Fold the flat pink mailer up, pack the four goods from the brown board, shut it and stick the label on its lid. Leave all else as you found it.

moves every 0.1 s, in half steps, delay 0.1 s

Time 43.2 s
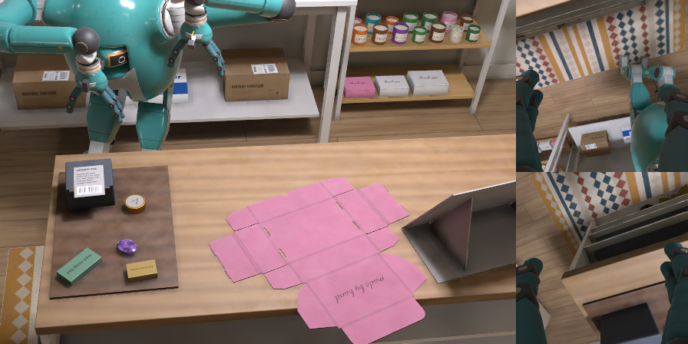C542 R397818657500600500599500485126t500425646i512574647m488574647e325770675 L466793682499600500401499515126t500575645i512426647m488426647e526762719

hold
Rt500498499i500503499m500503499
Rt500490494i500510495m500510495
Rt500481487i500520488m500520488
Rt500477483i500524484m500524484
Rt500482485i500520486m500520486
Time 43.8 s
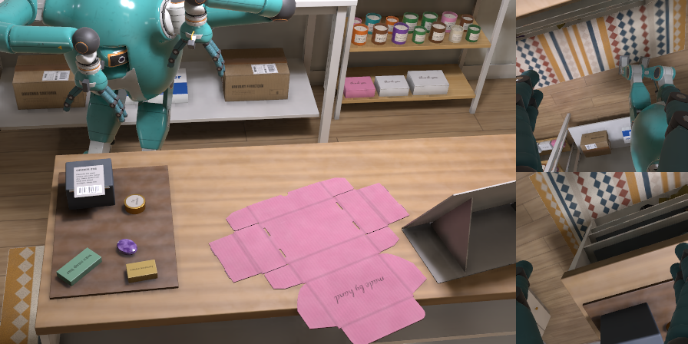C542 R397818657500600500599500485126t500409635i512590637m488590637e325770675 L466793682499600500401499515126t500575645i512426647m488426647e526762719

hold
hold
hold
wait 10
R500494500e502504499 L500494500
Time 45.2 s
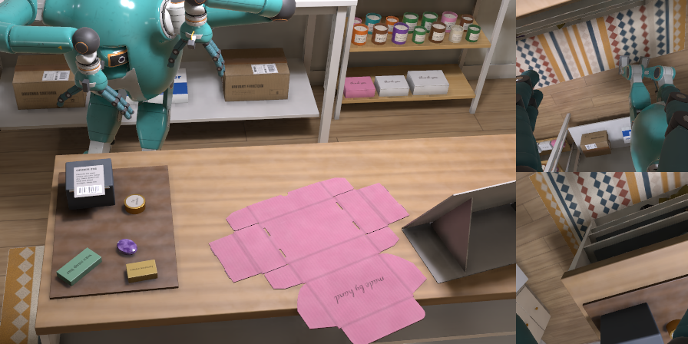C542 R397818657500600500599500485126t500399626i512602629m488602629e325770675 L466793682499600500401499516126t500575645i512426647m488426647e526762719

R500478500498500501500e504506500 L501480502498500501500e501490497
R501460502e506494504 L499462503e502474499
R501446502498500501500e509480509 L499448503498500501500e498460501
R500444500498500501500e510476511 L501446502e497454504
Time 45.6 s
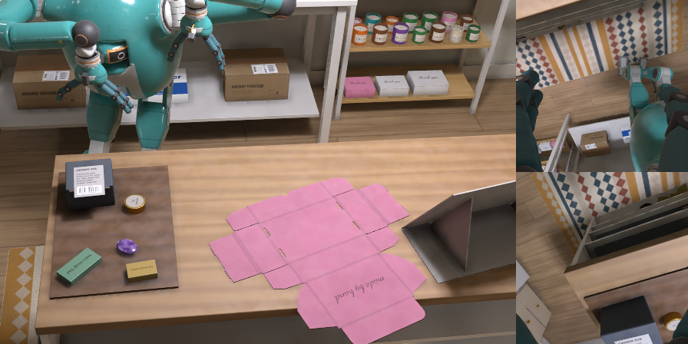C542 R397810657500600499599500485126t500399626i512602629m488602629e326768676 L466785683499600499401499515126t500575645i512426647m488426647e525757719

R500452500e508474512 L501454502498500501500e497454508
R500460500e505472515 L501462502e500452513
R501462502e507470519 L501462502e499446516
R499460503498500501500e506468522 L498462501e496440520
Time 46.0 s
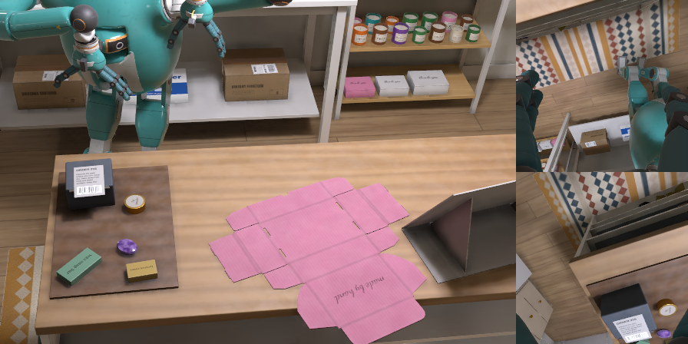C542 R397800657500600498599500485126t500399626i512602629m488602629e328762679 L466776683498600498401499515126t500575645i512426647m488426647e525747722

R498464501e508470525 L498464501e495436522
R500472500502500499500e511476528 L499470498502500499500e493430528
R501486497504500498500e513484532 L500480496502502499500e490420534
R500504496504500498500e511506519 L499496494504500498500e489440523
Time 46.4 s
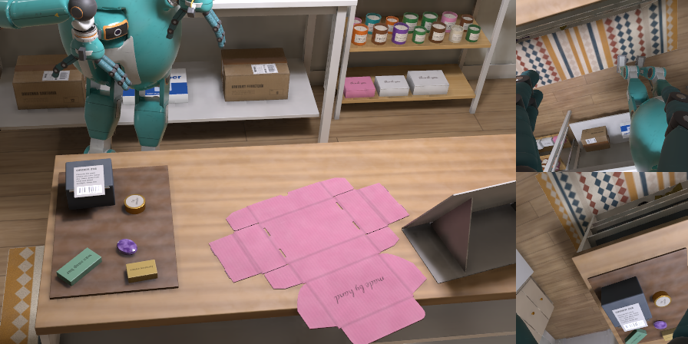C542 R397793657500600499599500485126t500399626i512602629m488602629e330756685 L466768683499600498401499516126t500575645i512426647m488426647e524732728

R499512498 L500512491e490472507
R497512499503500501500
hold
hold
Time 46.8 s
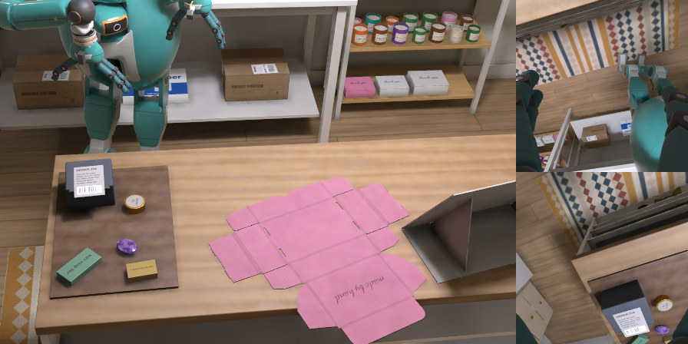C542 R397796657500600501599500485126t500399626i512602629m488602629e331758686 L466770682499600500401499515126t500575645i512426647m488426647e522728729

R491502480499528494500e481484502 Lt500497500i500503500m500503500
R479510457498556487500e463472506 Lt500488500i500512500m500512500
R472512445499566483500e461484506 Lt500488500i500512500m500512500
R472510447499566483500e467502505 Lt500490500i500511500m500511500
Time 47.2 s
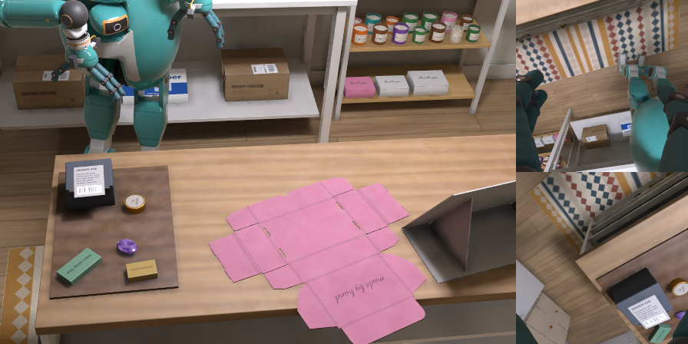C542 R394797649508600499589493454126t500399626i512602629m488602629e326755687 L466770682499600500401499515112t500565646i512436647m488436647e523728729

R473512449499566483500 Lt500493500i500511500m500511500
R476512449499566483500 Lt500494500i500511500m500511500
R475512448499566483500 Lt500494500i500511500m500511500
R475512448499566485500 Lt500494499i500511499m500511499
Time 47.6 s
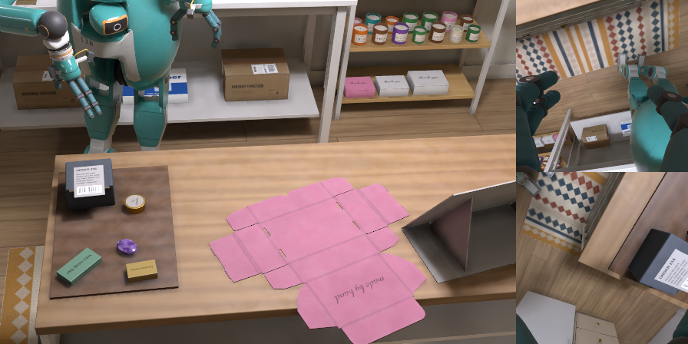C542 R389800638518598492555484418126t500399626i512602629m488602629e320759687 L466770682499600500401499515091t500557646i512449647m488449647e523728729

R473512449498566486500 Lt500493500i500511495m500511495
R474514450498566486500 Lt500492500i500512490m500512490
R476512449499568483500 Lt500491499i500512485m500512485
R476512449499566483500 Lt500491495i500504493m500504493
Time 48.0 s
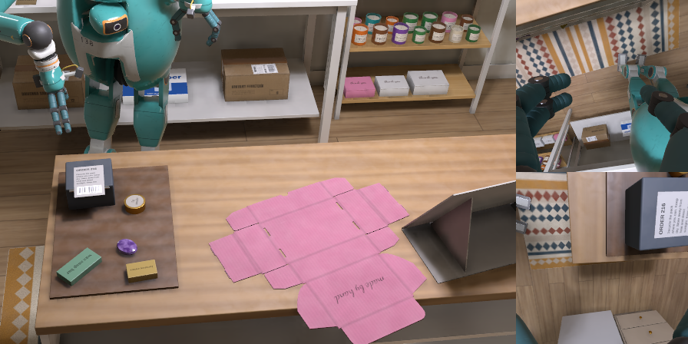C542 R384803627523596482507480402126t500399626i512602629m488602629e317762688 L466770682499600500401499515066t500548646i512464637m488464637e523728729

R476512449498566486500 Lt500491492i500503493m500503493
R478512449498566486500 Lt500491489i500502497m500502497
R478514449499566483500 Lt500495493i500502497m500502497
R476514449499566483500 Lt500497494
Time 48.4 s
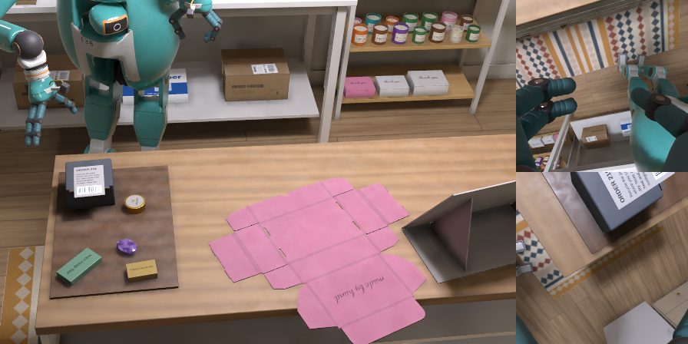C542 R379805617522593472463481409126t500399626i512602629m488602629e317764688 L466770682499600500401499515052t500537636i512468631m488468631e523728729

R476512449498568486500 Lt500497496
R478512449498568486500 Lt500497497
R479512450499566485500 Lt500497501i500503499m500503499
R478512449499566483500 Lt500501501i500500499m500500499
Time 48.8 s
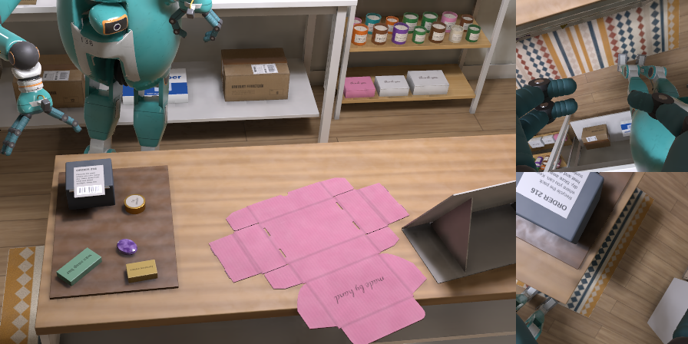C542 R373809604515591461419489443126t500399626i512602629m488602629e321767687 L466770682499600500401499515048t500533631i512469631m488469631e523728729

R478512449497566484500 Lt500499498i500499500m500499500
R479512452498562486500 Li500499500m500499500
R488506470498540492500
R495502489 Lt500500499
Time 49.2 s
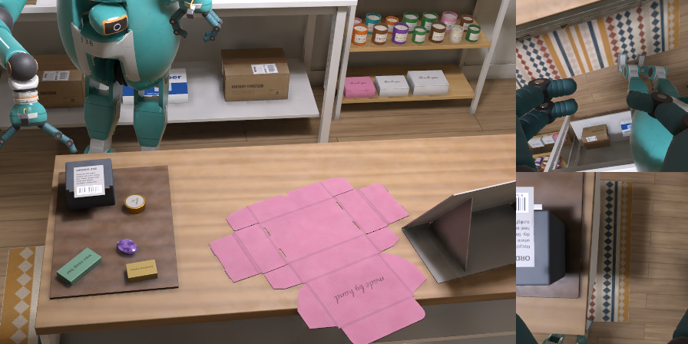C542 R369811595507590456402498481126t500399626i512602629m488602629e330767686 L466770682499600500401499515047t500532630i512468630m488468630e523728729

hold
hold
hold
L500500500501500502500
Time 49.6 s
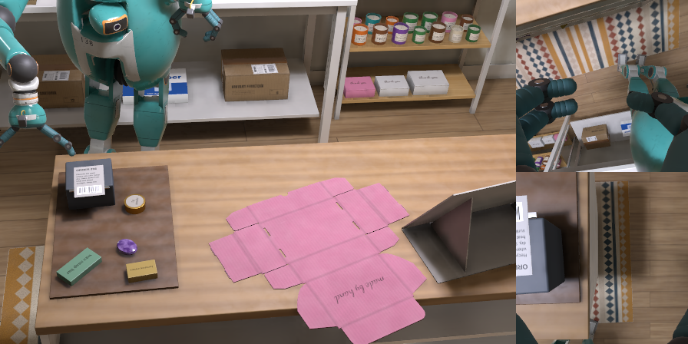C542 R369811594506589455402498481126t500399626i512602629m488602629e330767686 L466770682499600500401499515047t500533629i512468630m488468630e523728729

L496502500501498506500
L488504499502496513500
L483506497502492519500
L478504495505488524500
